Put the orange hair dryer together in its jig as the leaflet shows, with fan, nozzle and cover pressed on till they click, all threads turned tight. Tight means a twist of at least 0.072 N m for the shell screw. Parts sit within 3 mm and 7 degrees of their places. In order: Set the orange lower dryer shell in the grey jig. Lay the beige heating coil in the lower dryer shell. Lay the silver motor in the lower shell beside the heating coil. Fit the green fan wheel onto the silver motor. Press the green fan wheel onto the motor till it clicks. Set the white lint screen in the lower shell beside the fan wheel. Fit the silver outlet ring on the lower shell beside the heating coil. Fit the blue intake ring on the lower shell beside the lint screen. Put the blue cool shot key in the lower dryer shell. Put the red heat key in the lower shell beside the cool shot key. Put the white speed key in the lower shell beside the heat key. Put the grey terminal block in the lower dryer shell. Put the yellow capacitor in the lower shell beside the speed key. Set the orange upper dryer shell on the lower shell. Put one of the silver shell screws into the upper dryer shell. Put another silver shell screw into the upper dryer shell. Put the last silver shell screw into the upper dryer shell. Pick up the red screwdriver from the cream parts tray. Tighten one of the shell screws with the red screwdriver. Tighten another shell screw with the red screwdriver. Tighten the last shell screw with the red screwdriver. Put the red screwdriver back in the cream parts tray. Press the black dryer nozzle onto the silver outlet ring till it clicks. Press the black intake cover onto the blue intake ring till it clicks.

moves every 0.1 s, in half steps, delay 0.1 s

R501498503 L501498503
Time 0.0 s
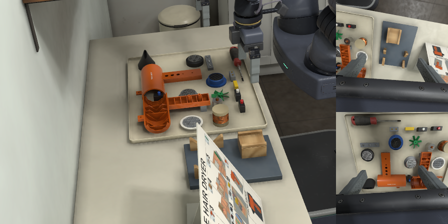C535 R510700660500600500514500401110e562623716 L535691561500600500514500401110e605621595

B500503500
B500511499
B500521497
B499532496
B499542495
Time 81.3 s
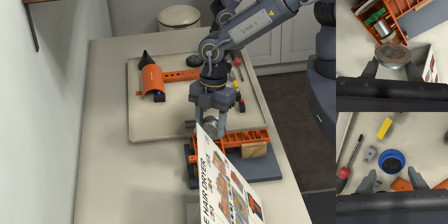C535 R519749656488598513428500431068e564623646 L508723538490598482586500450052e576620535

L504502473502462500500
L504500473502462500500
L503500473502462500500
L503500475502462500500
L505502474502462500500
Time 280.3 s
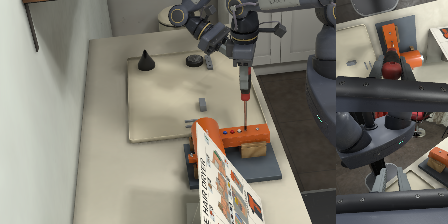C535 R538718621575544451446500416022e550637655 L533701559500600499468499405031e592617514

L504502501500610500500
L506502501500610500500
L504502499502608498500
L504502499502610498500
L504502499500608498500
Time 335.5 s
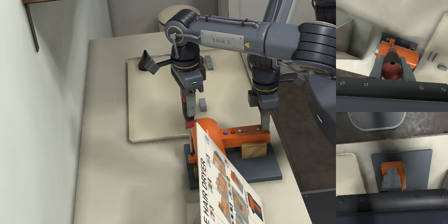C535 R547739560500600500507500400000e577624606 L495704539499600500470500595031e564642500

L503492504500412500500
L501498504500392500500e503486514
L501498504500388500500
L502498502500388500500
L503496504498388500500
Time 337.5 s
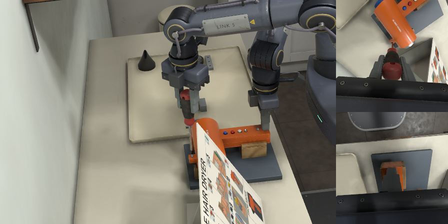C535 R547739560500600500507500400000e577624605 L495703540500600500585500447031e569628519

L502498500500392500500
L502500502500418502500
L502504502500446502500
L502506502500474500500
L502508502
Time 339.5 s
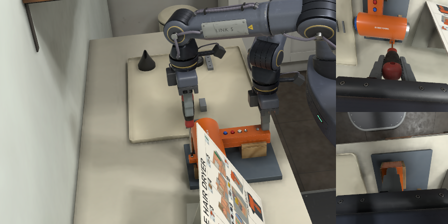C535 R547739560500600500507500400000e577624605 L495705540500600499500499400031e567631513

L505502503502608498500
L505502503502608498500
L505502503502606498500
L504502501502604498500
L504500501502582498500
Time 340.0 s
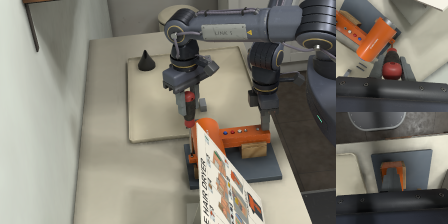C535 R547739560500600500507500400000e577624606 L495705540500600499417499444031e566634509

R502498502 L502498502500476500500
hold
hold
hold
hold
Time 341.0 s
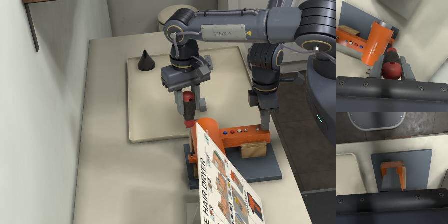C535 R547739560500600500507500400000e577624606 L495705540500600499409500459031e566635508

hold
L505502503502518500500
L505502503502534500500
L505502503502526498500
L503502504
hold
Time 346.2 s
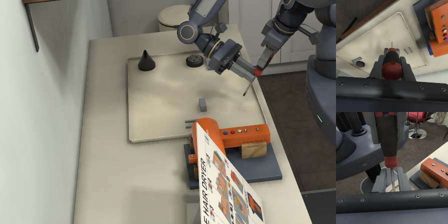C535 R545720598577544453447502415022e549637647 L550706595464590524446501416031e598613519

hold
R502498502500500500478
hold
R502500500
hold
hold
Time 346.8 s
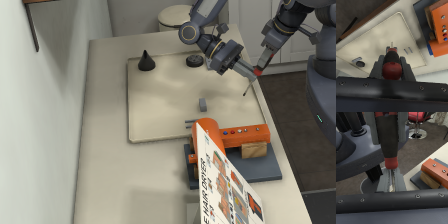C535 R546721597577543453447502415006e549637647 L550706595464590524446501416031e598613519

hold
hold
hold
L502498500498500502521
hold
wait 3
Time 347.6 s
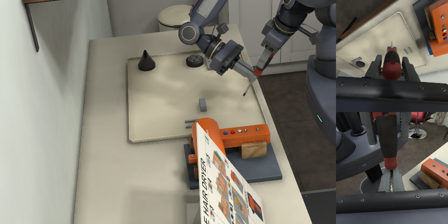C535 R546721597577544453447502415005e549637647 L550706595464590524446500416050e598613519

hold
hold
hold
L509482496
L516462490
L522446487
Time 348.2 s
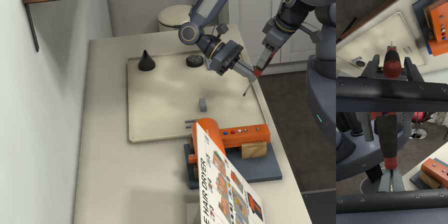C535 R546721597577543453447502415005e549637647 L551704594464590523446500416052e599613518

R501496504 L523444485
R490492519 L520452479
R477486536 L517468472
R473488548502494502500 L512480461
R477492554503484505500 L509488447
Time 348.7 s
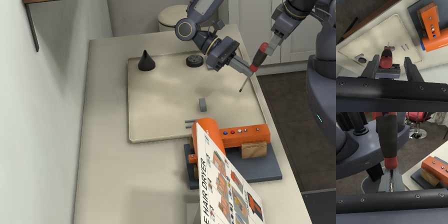C535 R542719602577544453447502415005e549637648 L556692588464590524446500416052e615612513

R488502550504476509500 L508492433
R501512543505472513500 L510494429
R506518540507468515500 L508494439
R505518542506466517500 L506496460
R503520544506464517500 L504498479
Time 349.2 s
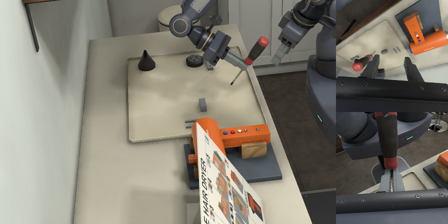C535 R540722615580554475469502405005e548637648 L557690572464590524446500416052e635615510

R503520544503464516500
R503518542501466516500
R501518543502466518500
R500516541502466518500
R500518541499464516500
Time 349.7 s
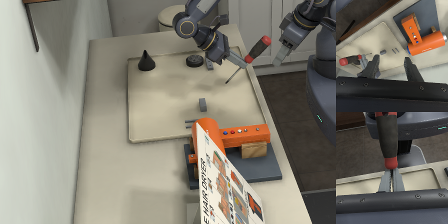C535 R540727626575567501501501400005e550635646 L557690570464590523446500416052e638615510

R500518541497464517500
R500516541497466517500
R500516539497466515500
R500518539495466515500
R498518537493466516500
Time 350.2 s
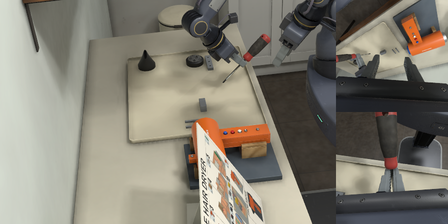C535 R540732637560577522533501406005e554631647 L557690570464590523446500416052e638615510

R498516537493466516500
R500516537493468514500
R500516537491468514500
R498516537491466514500
R497516535490466512500
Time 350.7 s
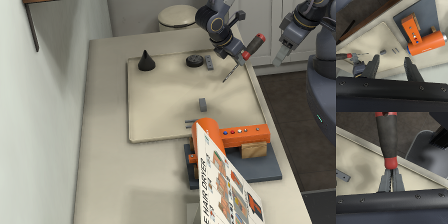C535 R539737647540586531560501420005e560627652 L557690571464590523446500416052e638615510

R499516535488466513500
R499516535488466511500
R499516535488466511500
R499516533488466511500
R499514533486466509500
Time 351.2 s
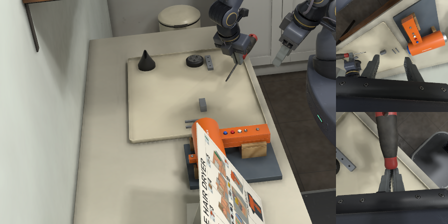C535 R538742657520593531582501443005e566624658 L557690571464590523446500416052e638615510

R501516533485466507500
R501516533485466507500
R500514531485466507500
R500514531485466505500
R500514531484466503500
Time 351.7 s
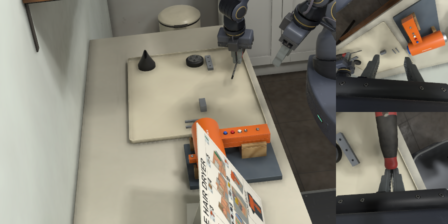C535 R538747665505598521596501472005e572623667 L557690571464590523446500416052e638615510

R502514530484468503500
R502516530484468503500
R503520526486472501500
R502524520490478500500
R502530512494484501500
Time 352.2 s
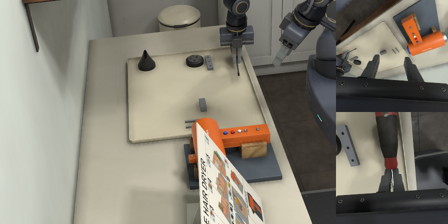C535 R538752673500600508600500500005e576625676 L558690571464590523446500416052e638615510

R503532505496492501500
R502520502
hold
hold
hold
hold
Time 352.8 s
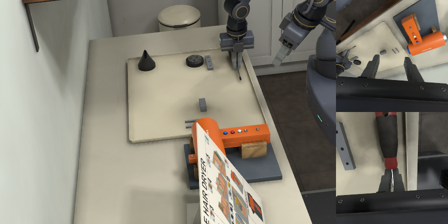C535 R538757674499600505600501506005e572629679 L557690571464590523446500416052e638615510

hold
R500498498
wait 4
R502500500
R502504500
R502506500
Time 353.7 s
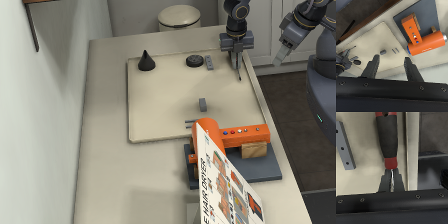C535 R538758674499600505600501506005e572629679 L557690571464590523446500416052e638615510

R502504500
R502504500
hold
R502498500
hold
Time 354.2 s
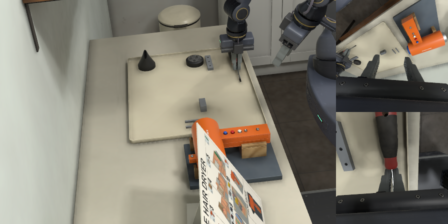C535 R538759674499600506600501505005e571629679 L557690571464590523446500416052e638615510

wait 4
R502498498500500500511
hold
hold
R502498500
hold
hold
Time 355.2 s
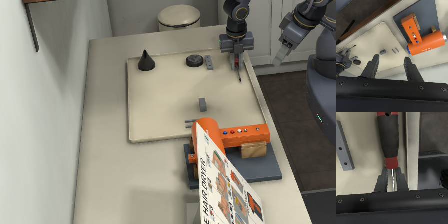C535 R538759674499600505600501505016e571629679 L557690571464590523446500416052e638615510

hold
hold
R500478500
R498456500
R486450503500506500500
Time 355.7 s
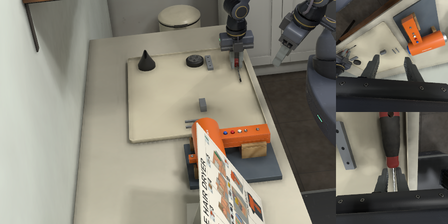C535 R538756674499600505600501505016e572629679 L557690571464590523446500416052e638615510

R471460506498514498500
R451472510494522499500
R437484513494528501500
R425490514492532502500
R415490516492536502540
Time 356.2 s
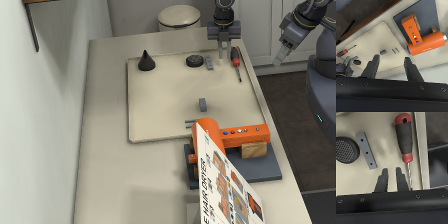C535 R526748677500600502599500488016e576627680 L557690571464590523446500416052e638615510

R414490518492538502540
R413490516492536502540
R415490516493536504540
R411490516493538506540
R412488518493538506540
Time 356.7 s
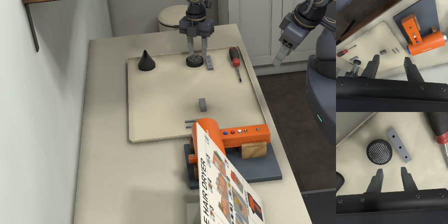C535 R503746681498600494589500455045e565636682 L557690571464590523446500416052e638615510

R412488518493538506500
R414490518493536506500
R413490516495536507500
R412488518495538507500
R414488518495536507500
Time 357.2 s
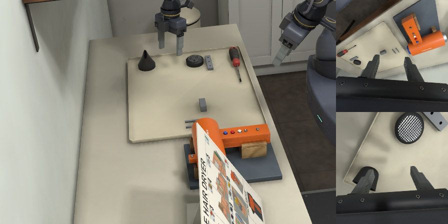C535 R478743686490599490568500427077e554647681 L557690571464590523446500416052e638615510

R418490517495534507500
R426492516495532507500
R446496513497524507500
R463498508499516506500
R480498504501508504500
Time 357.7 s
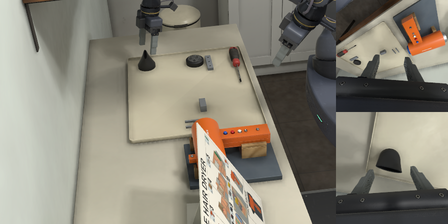C535 R460742691483598490546499411077e543661678 L557690571464590523446500416052e638615510

hold
hold
hold
R502514500
R502530500
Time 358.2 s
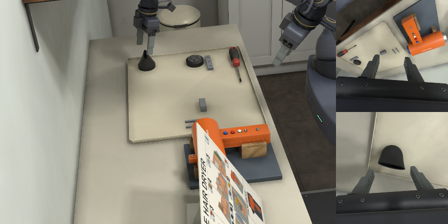C535 R458742691481598491544500410077e542664677 L557690571464590523446500416052e638615510

R502540500
R504540499
R504542499
R502540500
R502538498
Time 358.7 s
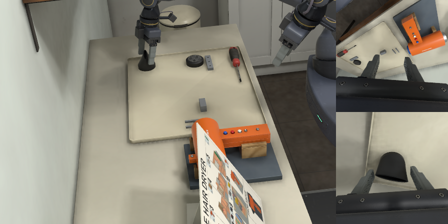C535 R458753691481598491544500410077e541668678 L557690571464590523446500416052e638615510

R502530500
R502516500
hold
hold
R502498498500500500478
hold
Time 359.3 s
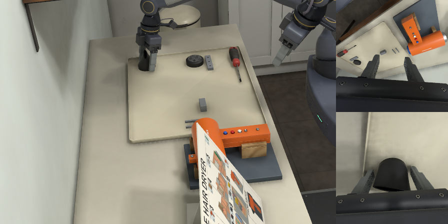C535 R458759691481598491544500410077e539672678 L557690571464590523446500416052e638615510

hold
hold
hold
hold
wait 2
R505480495498500500490 L487508505500506500500
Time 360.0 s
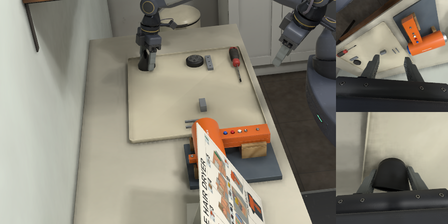C535 R458759691482598491544500410063e539672678 L557690571464590523446500416052e638615510

R509464486496498499500 L468518511500512498500
R514464470489498498500 L446528517497516496500
R523476452483496495500 L433536522497520496528
R532482436476494493500 L426542526497524496500
R539482422472492492500 L422542527496526499500
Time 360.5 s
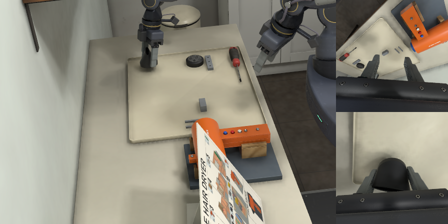C535 R461752683484597481546490412063e542667679 L545697575470592526435500424052e619613511

R543480411467492490500 L418544527496526499500
R544478409465492491500 L420544527495526497500
R546478409465492491500 L420544527495526497500
R546478409465492491500 L420542527496526499500
R546478409465492491500 L427538523498524498500
